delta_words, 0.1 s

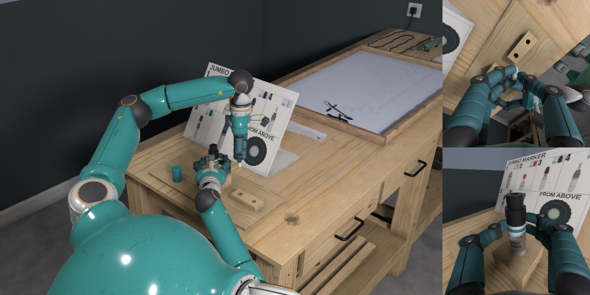R -28 804 1291, 5 5 100, 100 0 -5, 25, tips 0 -21 145, 12 21 146, -12 21 146. L 51 747 1219, 1 100 1, -9 1 -100, 0, tips 0 9 145, 12 -8 146, -12 -7 146. Camera 914, 0 51 86, 100 0 0

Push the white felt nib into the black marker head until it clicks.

R right 0 tipaway 0 close 15t500527487i500479491m500479491 L left 31 up 27 away 29 tipaway 1t500494498i500505498m500504498
